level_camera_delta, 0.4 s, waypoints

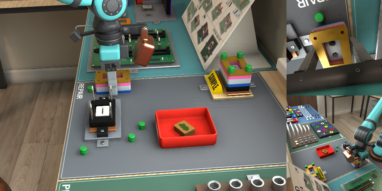R -94 491 818, 0 100 -1, -6 1 100, 67. Camera 506, -2 55 84, 100 3 0

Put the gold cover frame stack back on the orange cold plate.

R500500500500500500451
